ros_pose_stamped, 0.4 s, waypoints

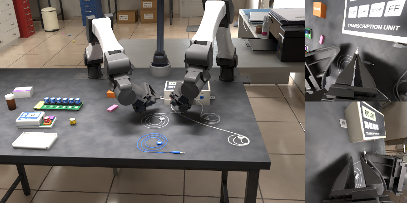R 373 35 47, -40 68 -62, -5 66 75, 20. L 378 99 40, -21 -57 -79, -1 81 -58, 5. Camera 1447 217 569, -88 -16 -44, -16 99 -4
right_pose: {position: {x: 0.3729, y: 0.0347, z: 0.0471}, orientation: {x: 0.105, y: -0.894, z: -0.399, w: 0.175}}
right_gripper: {position: 0.0196}
left_pose: {position: {x: 0.3784, y: 0.0990, z: 0.0398}, orientation: {x: -0.029, y: -0.946, z: 0.305, w: 0.102}}
left_gripper: {position: 0.0050}

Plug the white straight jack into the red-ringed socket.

right_pose: {position: {x: 0.3731, y: 0.0351, z: 0.0470}, orientation: {x: 0.103, y: -0.894, z: -0.399, w: 0.175}}
left_pose: {position: {x: 0.3752, y: 0.0993, z: 0.0385}, orientation: {x: -0.029, y: -0.946, z: 0.305, w: 0.102}}
left_gripper: {position: 0.0000}
